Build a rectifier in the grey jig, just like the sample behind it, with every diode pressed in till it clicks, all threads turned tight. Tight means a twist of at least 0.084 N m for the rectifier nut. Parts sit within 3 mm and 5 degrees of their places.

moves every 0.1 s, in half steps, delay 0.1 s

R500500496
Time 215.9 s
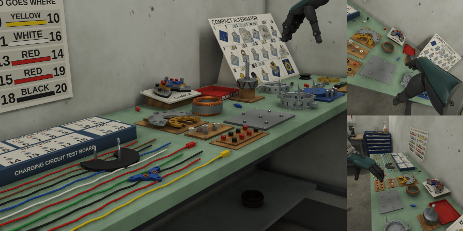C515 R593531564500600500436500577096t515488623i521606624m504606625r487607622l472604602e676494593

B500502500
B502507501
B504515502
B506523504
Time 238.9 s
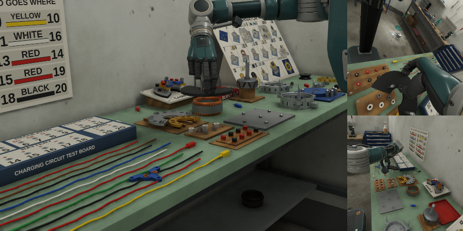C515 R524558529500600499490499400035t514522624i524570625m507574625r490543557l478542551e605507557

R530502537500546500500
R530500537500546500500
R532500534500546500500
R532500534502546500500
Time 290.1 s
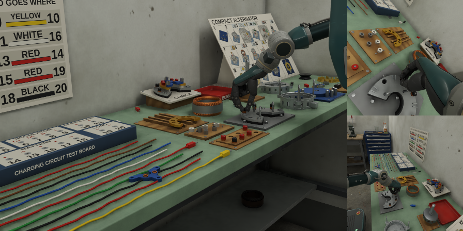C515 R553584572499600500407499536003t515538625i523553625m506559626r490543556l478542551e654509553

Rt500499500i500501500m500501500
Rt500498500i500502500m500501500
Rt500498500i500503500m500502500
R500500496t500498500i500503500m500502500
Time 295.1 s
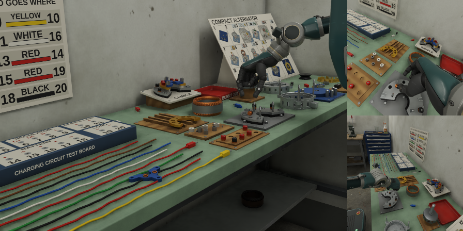C515 R556572568478591465413498550014t515526624i516566625m506544574r490540566l478539560e663508548

R504502494482508509500t501511498i501490498m500500499r500500499l500500499
R504502494484506509500t499493503i498508503m500500501r500500501l500500501
R504504496484506509500
R504510494488504507500i499508502
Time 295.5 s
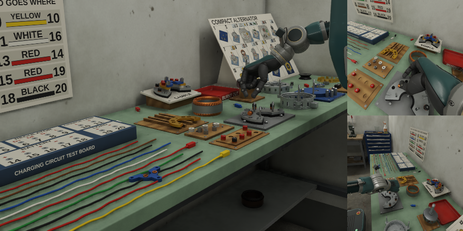C515 R557572568470584455416499555009t515530624i515564625m506544574r490540565l479539559e665509547

R506520492494502502500t500497500i500503500
R504526492498502500500
R502526494
R500516496
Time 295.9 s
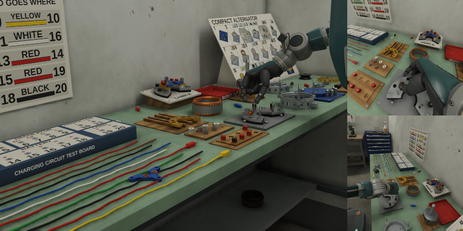C515 R558577567468582453417500556013t515527624i515566625m506544574r490540566l479539559e665510547

hold
hold
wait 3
R500496496
hold
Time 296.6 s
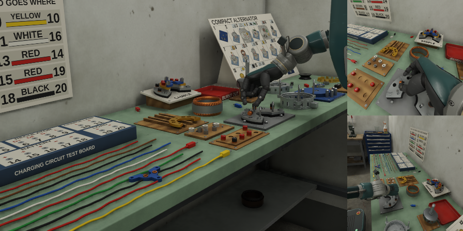C515 R558578567468582453417500556013t515527624i515566625m506544574r490540566l479539559e665510547

hold
hold
R500510502500498500500
R500524508500494500500
R501532512500492500500e479510511
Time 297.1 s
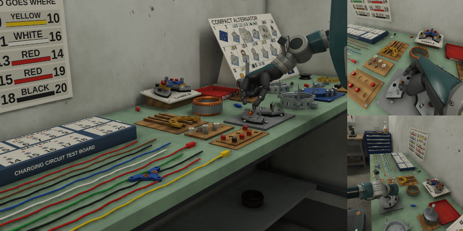C515 R558580567468582452417500555013t515527624i515566625m506544574r490540566l479539559e663511548

R501534512500494500500e477512511
R501532512500494502500e480512509
R504536508500494500500
R504534502
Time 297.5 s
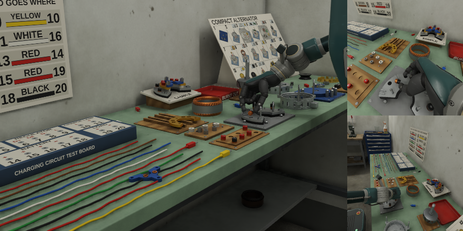C515 R557585570470582451414500551013t516527624i515566625m506544574r490540566l479539559e660513550

R504538496t494503500i500498500
R504538494t493504500i499497500
hold
Rt492504500i499496500
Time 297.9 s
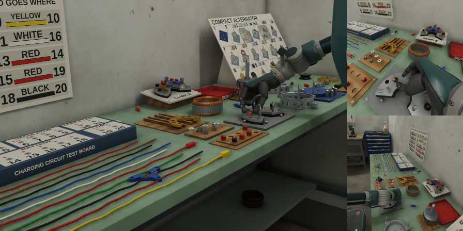C515 R558586572470581450413499550013t523527624i517565625m506544574r490540566l479539559e658514550

Rt492504500i499495500
Ri499494500
Rt492505500i499493499
Ri499499499
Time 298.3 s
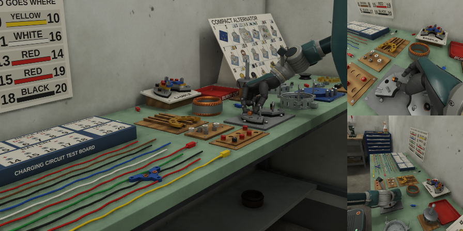C515 R558587572470581450413499550010t524527625i517561626m506544574r490540566l479539559e658514550

hold
Rt491506500
Rt490506500
Rt490507499i498501500
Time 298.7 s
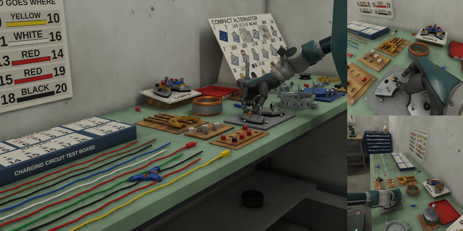C515 R558587572471581450413499550009t525528625i517561625m506544574r490540566l479539559e658514550

Rt490508499
Rt490509499
hold
Rt490509499
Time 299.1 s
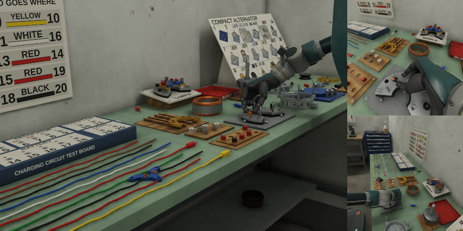C515 R558586572470581450413499550009t525529625i516561625m506544574r490540566l479539559e658514550

Rt490510498i499501500
hold
Rt490511498
Ri499501500
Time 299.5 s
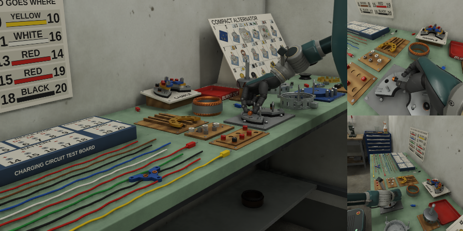C515 R558586572471581450413499550008t525530626i517561625m506544574r490540566l479539559e658514550

hold
hold
Rt490511498i498501500
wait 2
Rt490512498
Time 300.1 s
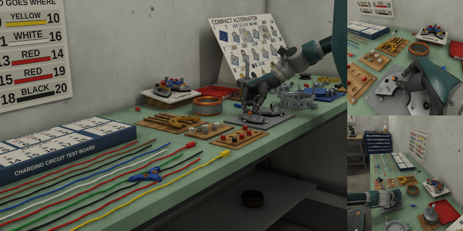C515 R558586572471581449413500549007t525531626i516562625m506544574r490540566l479539559e658514551

Ri499501500
Rt490513498
Rt491513496i500496499
Rt491517495i500492498m500500497r500500497l500500497
Rt491518495i500491498l501500497
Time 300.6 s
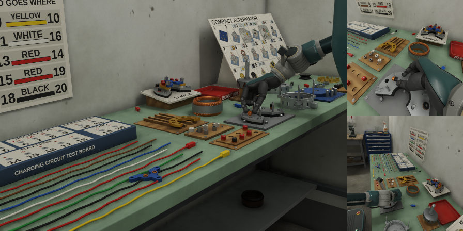C515 R558586572471581449413500549007t525531627i517562625m506544574r490540566l479539559e658514551

Rm500500497r500500497
Rm500500497r500500497l501501498
Rm500500497l501501498
hold
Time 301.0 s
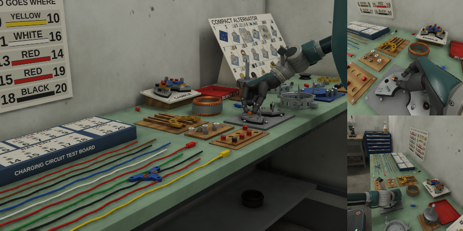C515 R558586572471581449413500549007t525531627i517561625m506544570r490540562l479540556e658514551

R497534490m500500497r500500497l500500498
R497520490
R497498490
R501464490m500500497r500501498l500501498
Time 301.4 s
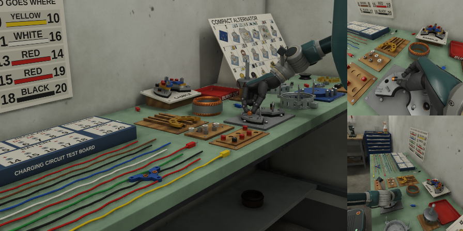C515 R558586572471581450413500550000t524540625i517559625m506544567r490540559l479540554e658514551

R499430490
R499412488506500500500i500495498m500500497l500501498
R499422480510498497500t499504498m500501498r499501499l500501499
R494450468524492493500t498498501i500502501m500499510r500499509l500498508
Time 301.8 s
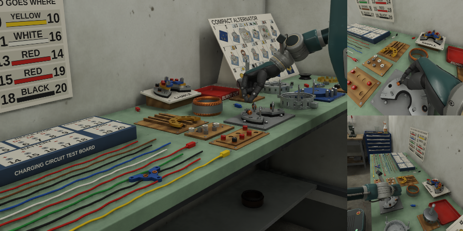C515 R558573570472583452413499550000t517546623i516557624m507544564r490541557l478541552e664509548

R490478456539488488500i500500501r500499509
R485492447547486488500i500499501
R485496443549486487500i500497501
R487498443551486487500i500496500
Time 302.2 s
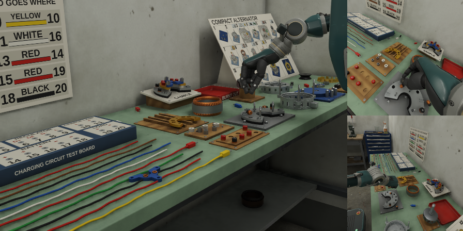C515 R556568562482595475409494541000t515543624i516557625m507543574r490540566l478539559e665507547

R489500442551486487500i501494500
R490500454542488490500i501496499
R493500476t500507498i501492497m500500499r500500499l501500499
R498500494506498498500t501509497i502491496m500500497r500500497l501500497
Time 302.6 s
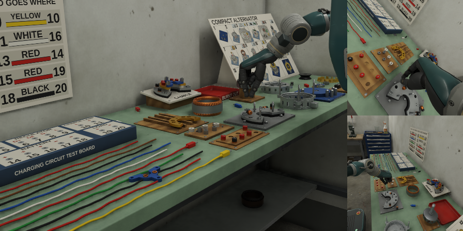C515 R554568553491599505405490530000t515542625i517553626m507543574r490540566l478539560e662508549

Rt500505499i500497499
Rt500502499i500501500
Rt500502499m500500501r500500501l500500501
Rm500500502
Rm500500502r500500502l500500502
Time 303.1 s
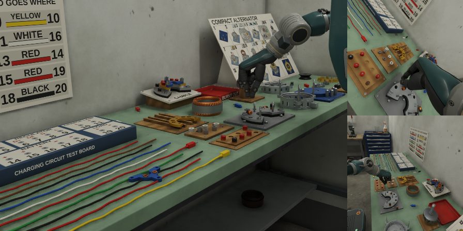C515 R554568553492599506405490530000t515539625i517551625m507543572r490540564l479539558e662508549

Rm500500502
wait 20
Rt500503499
hold
R500500500498498498500t500502499
R503502512490488497500t500498499i499506501r500500501
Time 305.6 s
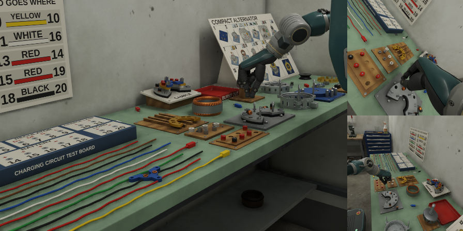C515 R554569554492600505405491529000t514539625i517551625m507543574r490540565l479539559e662508549

R503506524482478497500t500492500i499512501
R504508536476472497500t500489499i498516500l500500501
R502510540474468495500i499511499
R502510542472464495500t500495500e467516514
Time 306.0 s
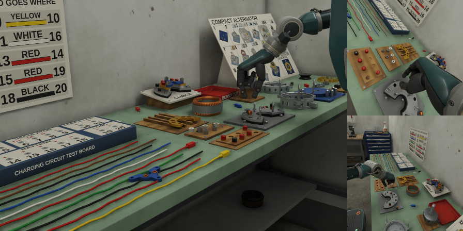C515 R555571560496599488401497512009t514530624i515564626m507543574r490540566l479539560e660507550

R502512540470462496500e449524521
R502518534470466496500e443522521
R499522528476472497500
R501528514486484499500
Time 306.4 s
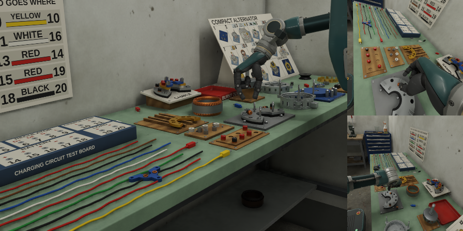C515 R556575568504595468401500488012t514528624i515565625m507543574r490540566l479539560e649512554

R502528502496494500500t501501500
R504518496
Rt500501500
R500500498
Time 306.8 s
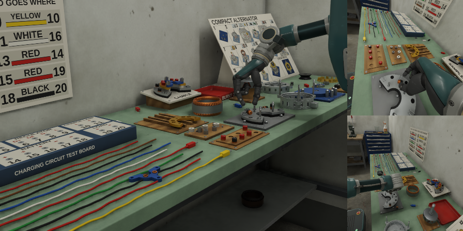C515 R556578568505594466401500485011t515528624i515565625m507543574r490540566l479539560e647514555

hold
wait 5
R502510498
R502520498
R502522498
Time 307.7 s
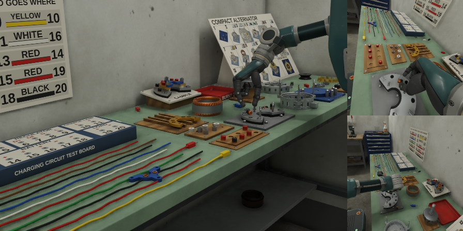C515 R556581569505594466401500485011t515529624i515565625m507543574r490540566l479539560e646515555

R500518498
R500516496
R500514496
hold
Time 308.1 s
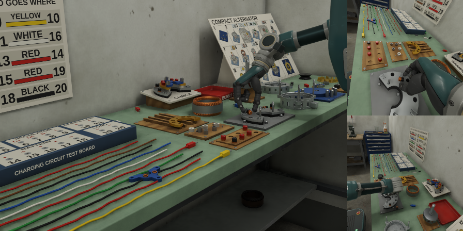C515 R556585569505594466401500485011t515529624i515565625m507543574r490540566l479539560e646516555

hold
hold
Rt500505500i500496500
hold
Rt500505500i500496500
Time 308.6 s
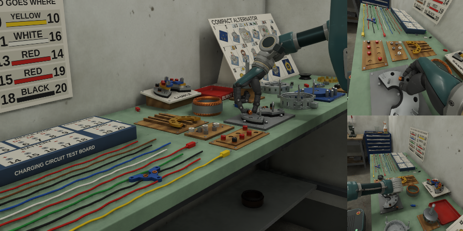C515 R556585569505594466401500485008t515531625i515564626m507543574r490540566l479539560e646516555

Rt500505500i500496500
Rt500505500i500496500
Rt500503500
Rt501504498i501496498r500500499l500500499
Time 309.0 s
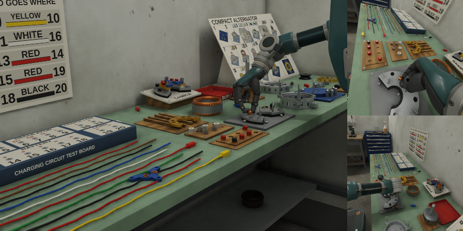C515 R556585569505594466401500485002t515535625i515560626m507543574r490540566l479539560e646516555

Rt501508497i502492497m500500497r500500497l500500497
Ri502491497l501500497
Rt500509497m500500497r500500497
Rm500500497r500500497l501501497
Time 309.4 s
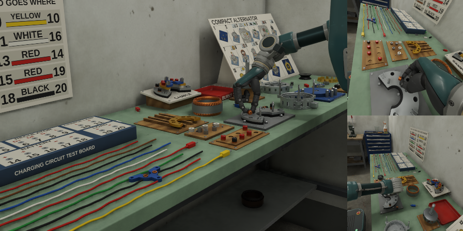C515 R556585569505594466401500485001t515536624i516559625m507543571r491540563l479539557e646516555

Rm500500497
Rt501508498m500500497r500500497l500500498
R500490498m500500497r500500497l500500498
R500472498
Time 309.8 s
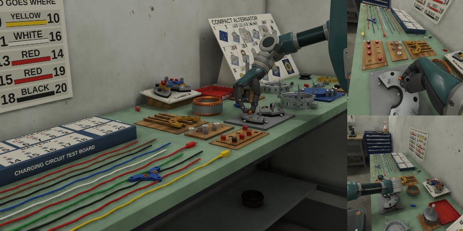C515 R556584569505594466401500485000t515536624i516559625m507543568r491540560l479540554e646516555

R500448496m500500497r499501497l500501498
R498426496
R494432494510506495500e512468499
R489460491528514491500t502508497m500501498r500501499l500501499
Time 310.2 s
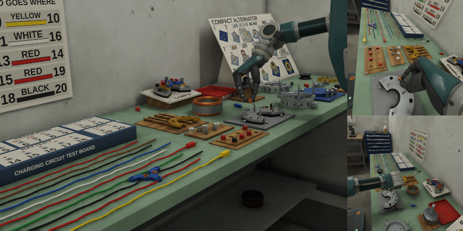C515 R556573569505594467401500486000t515536624i516559625m507544565r490541557l479541552e648513555

R485484489539522486500
R485492489545526486500
R483494487547526486500m500501499r500502499
R483498487547526486500
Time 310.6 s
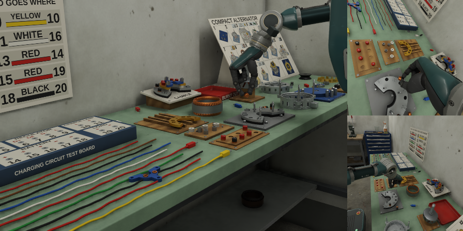C515 R553570568513599497401513506001t516536624i516559625m507545563r490542556l478542551e650506554

R481500489547528486500
R479500489547528486500
R479500489547526486500
R481502489547526486500
